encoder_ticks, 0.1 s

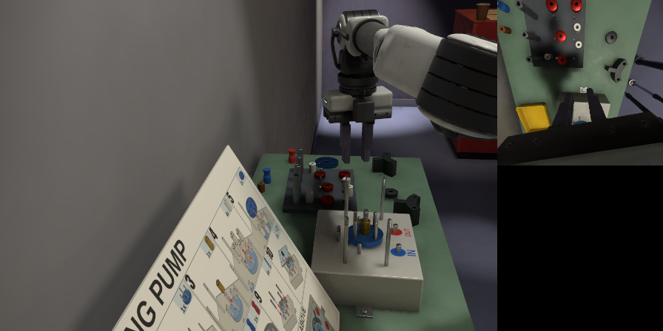R joints -41 107 82 119 71 89 -5, 623 -144 992, -1 1 -100, -96 -29 1, 26. Torso joints 623. Base. Camera 645 715 1348, 19 -90 -40, -98 -18 -5
1576,3266,2982,3400,2853,3061,1990,26,623,0,0,2048

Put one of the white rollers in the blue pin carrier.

1651,3244,3038,3380,2898,3026,1896,26,623,0,0,2048
